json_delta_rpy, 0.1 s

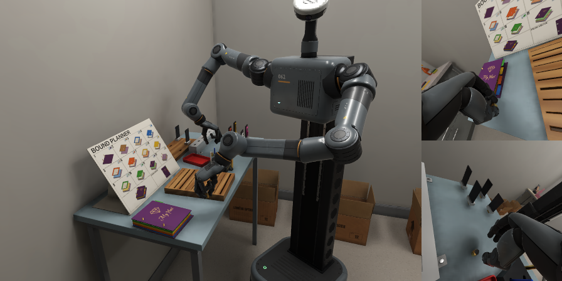R 202 -470 91, -1 1 -100, -91 41 1, 34, tips 17 22 123, 26 72 125, 6 72 125, -13 40 67. L 557 -68 88, 0 0 -100, -92 40 0, 6, tips 16 -34 123, 24 -56 124, 6 -57 124, -14 -42 56. Base. Camera 1095 661 639, -58 -74 -35, -77 63 -5

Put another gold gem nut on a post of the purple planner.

{"right": {"position": {"x": -0.2, "y": -0.5, "z": -3.2}}, "left": {"grip": 0.00}}
